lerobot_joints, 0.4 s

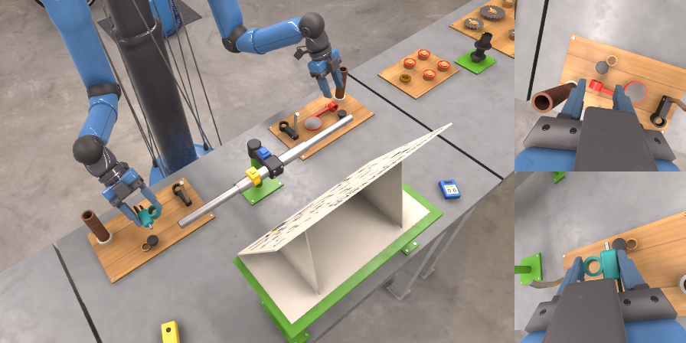R joints 25 -1 111 28 -75 -14, 537 -319 90, 67 19 -72, -5 -95 -29, 58. L joints 19 8 114 -2 -99 -14, 512 376 116, 35 16 -92, 13 -98 -13, 48. Torso joints 759. Base. Camera 1190 -371 973, -52 33 -79, 60 80 -6
{"right_j1.pos": 25.3, "right_j2.pos": -1.4, "right_j3.pos": 111.1, "right_j4.pos": 28.0, "right_j5.pos": -75.3, "right_j6.pos": -14.4, "right_grip.pos": 61, "left_j1.pos": 19.3, "left_j2.pos": 7.6, "left_j3.pos": 113.9, "left_j4.pos": -2.3, "left_j5.pos": -98.9, "left_j6.pos": -14.2, "left_grip.pos": 51, "t1.pos": 758.6, "forward.pos": 0.0, "left.pos": 0.0, "turn_left.pos": 0.0}

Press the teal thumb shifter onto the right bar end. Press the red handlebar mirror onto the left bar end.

{"right_j1.pos": 25.3, "right_j2.pos": -1.4, "right_j3.pos": 111.1, "right_j4.pos": 28.0, "right_j5.pos": -75.3, "right_j6.pos": -14.4, "right_grip.pos": 51, "left_j1.pos": 18.7, "left_j2.pos": 9.2, "left_j3.pos": 112.2, "left_j4.pos": -4.2, "left_j5.pos": -102.7, "left_j6.pos": -27.2, "left_grip.pos": 51, "t1.pos": 758.6, "forward.pos": -0.1, "left.pos": -0.2, "turn_left.pos": 0.0}
